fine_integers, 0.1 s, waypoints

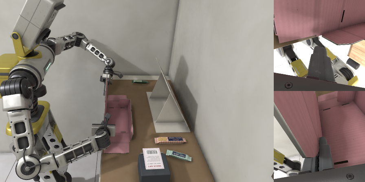R 379 -106 70, 0 94 -35, 100 -1 -4, 3. L 372 206 53, -14 -63 -76, -16 -74 65, 0. Base. Camera 432 -978 808, 10 85 -52, 99 -9 6
37937,-10606,6998,-14838,-14310,-9934,268,37197,20566,5304,24242,-2571,-949,0,0,0,0

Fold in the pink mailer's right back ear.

38026,-10591,6812,-14778,-14294,-9944,2,36429,19465,5047,23649,-424,-206,0,-12,0,-4
